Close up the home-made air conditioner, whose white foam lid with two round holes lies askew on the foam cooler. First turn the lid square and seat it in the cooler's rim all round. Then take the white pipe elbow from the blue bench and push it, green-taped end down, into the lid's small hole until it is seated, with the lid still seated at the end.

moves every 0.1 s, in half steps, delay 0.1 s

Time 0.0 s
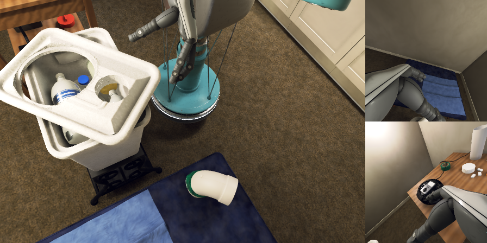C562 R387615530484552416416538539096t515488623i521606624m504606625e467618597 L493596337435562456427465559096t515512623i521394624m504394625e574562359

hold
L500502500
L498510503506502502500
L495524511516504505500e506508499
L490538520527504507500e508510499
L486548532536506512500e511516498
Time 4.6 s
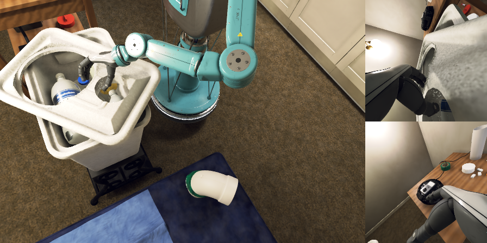C562 R387615530484552416416538539096t515488623i521606624m504606625e467618597 L443670372465584458588514454048t515485624i521422626m504421625e545618352

Lt500498500i500503500m500503500
Lm500503500
Lt500499500i500502500
Lt500496500i500506500m500505500
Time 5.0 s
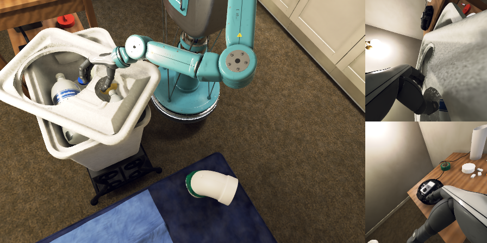C562 R387615530484552416416538539096t515488623i521606624m504606625e467618597 L443670372465584458588514454045t515483624i521424626m504423625e545618352

Lt500496500
Lt500496500i500506500m500505500
Lt500496500i500506500m500505500
Lt500496500i500506500m500505500
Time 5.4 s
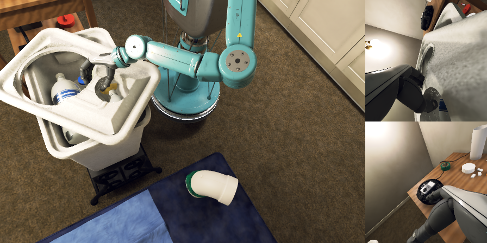C562 R387615530484552416416538539096t515488623i521606624m504606625e467618597 L443670372465584458588514454036t515480625i521430626m504428625e545618352

Lt500495500i500506500m500505500
Lt500495500i500506500m500505500
Lt500495500i500506500m500505500
Lt499495500i500507500m500505500
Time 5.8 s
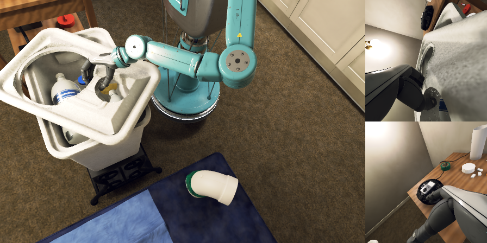C562 R387615530484552416416538539096t515488623i521606624m504606625e467618597 L443670372465584458588514454024t516474625i521437626m504434625e545618352

Lt499495500i500501500m500505500
Lt500500499m500505500
Li500499499m500505500
Lt500497500i500503499m500501500
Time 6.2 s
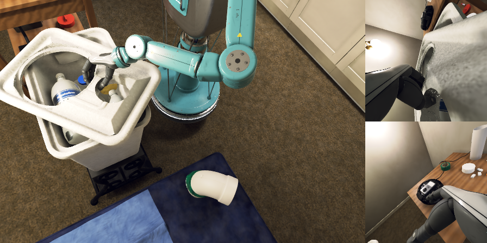C562 R387615530484552416416538539096t515488623i521606624m504606625e467618597 L443670372465584458588514454019t515473625i521438626m504440626e545618352

Lt500492499i500506498m500500499
Lt500488498i500508498m500501499
Lt501487496i499509497m500503498
hold
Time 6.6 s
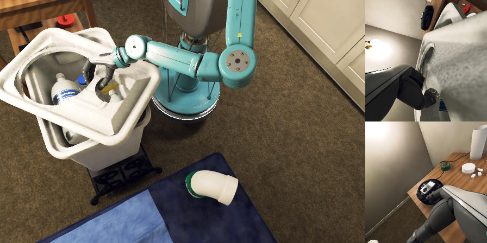C562 R387615530484552416416538539096t515488623i521606624m504606625e467618597 L443670372465584458588514454016t515471624i521440626m504441625e545618352

Lt501488497
hold
hold
L498486499500504500500
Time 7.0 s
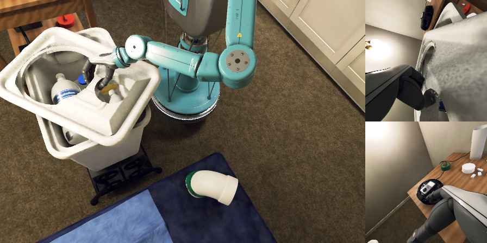C562 R387615530484552416416538539096t515488623i521606624m504606625e467618597 L443670372465584458588514454016t515471624i521440625m504441625e545618352

L496474495500510500500
L494480491500520500500
L493494490500528500500
L491500488500534500500
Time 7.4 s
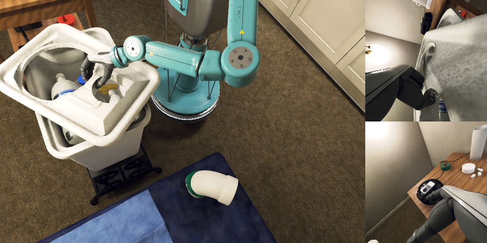C562 R387615530484552416416538539096t515488623i521606624m504606625e467618597 L442667370460584463581514443015t515471624i521440625m504441625e546613351

L491500486500536500500
L492500484500534500500
L492500484500530500500
L492500484500528500500
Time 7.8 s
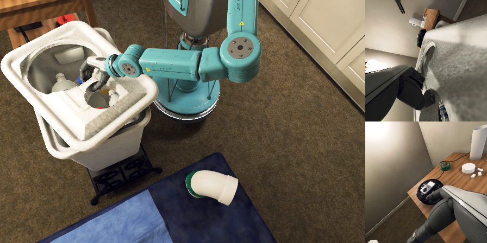C562 R387615530484552416416538539096t515488623i521606624m504606625e467618597 L439667368452584473566514426015t515470624i521440625m504441625e542604349

L491500486500530500500
L488500489500534500500
L490500490500532500500
L492500491502528501500
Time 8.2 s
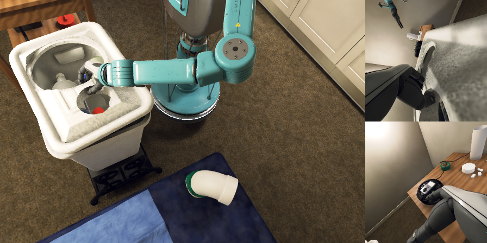C562 R387615530484552416416538539096t515488623i521606624m504606625e467618597 L437667365448584484548514413015t515470624i521440625m504441625e540609350

L493500492500522500500
L496500495500514500500
hold
L500500500500502500500
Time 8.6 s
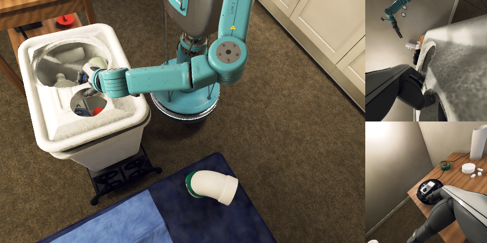C562 R386615530484552416416538539096t515488623i521606624m504606625e467618597 L436667364446584491538514409015t515470624i521440625m504441625e537611351

hold
hold
L502508504500496500500
L502514507500492500500
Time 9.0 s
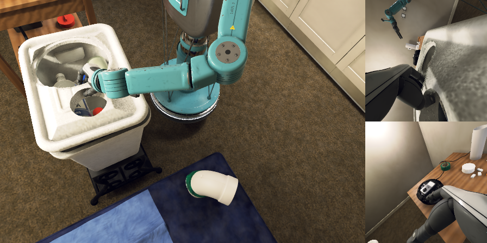C562 R387615530484552416416538539096t515488623i521606624m504606625e467618597 L436668364446584490538514409015t515470624i521441625m504441625e537612351

L504520505501492498500
L502520501501494498500
L500520500e497502500
L500516500t501492498i500506498m500502499
